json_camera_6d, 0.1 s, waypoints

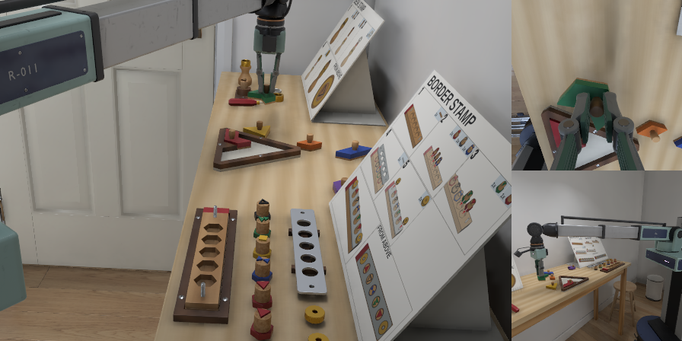R 27 -204 1395, -5 91 42, 100 6 -1, 13. Base. Camera 502, 5 -91 -42
{"arm": {"position": [0.027, -0.204, 1.395], "rotation": [0.030, -0.417, 0.909, 0.998, 0.058, -0.007], "gripper": 0.013}, "base": [0.000, 0.000, 0.000]}

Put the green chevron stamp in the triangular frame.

{"arm": {"position": [0.019, -0.171, 1.326], "rotation": [0.143, -0.407, 0.902, 0.988, 0.105, -0.110], "gripper": 0.000}, "base": [0.000, 0.001, 0.000]}
